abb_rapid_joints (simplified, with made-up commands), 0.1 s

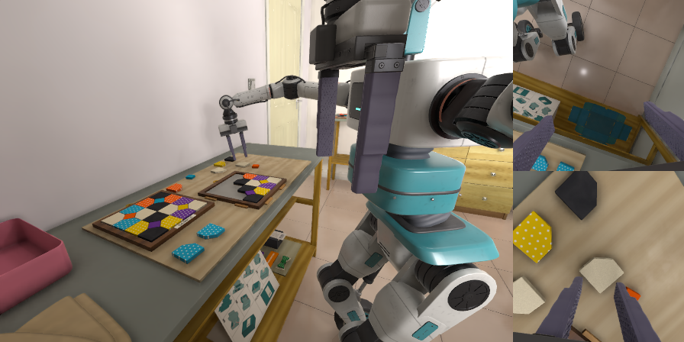R joints 104 52 -120 59 -74 89 84, 500 -489 866, -18 -3 -98, -97 -16 18, 46. L joints 122 67 -84 118 120 -114 58, 321 299 1081, 0 0 -100, 0 100 0, 128. Torso joints 307. Base. Camera 440 590 1180, -2 -94 -34, -100 3 -4
T_ROB_R: MoveAbsJ [104.3,52.4,-119.8,59.0,-74.1,89.3,83.6], v10, fine, tool0;
T_ROB_R: g_MoveTo 45.9;
T_ROB_L: MoveAbsJ [122.0,67.3,-83.5,118.3,120.1,-114.5,58.5], v10, fine, tool0;
T_ROB_L: g_MoveTo 128.0;
Set_torso [306.8];
Set_base [0.0,0.0,0.0];

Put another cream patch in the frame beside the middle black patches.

T_ROB_R: MoveAbsJ [104.2,52.1,-122.2,54.3,-69.1,88.7,97.2], v200, fine, tool0;
T_ROB_L: MoveAbsJ [122.1,67.3,-83.5,118.2,120.1,-114.6,58.5], v10, fine, tool0;
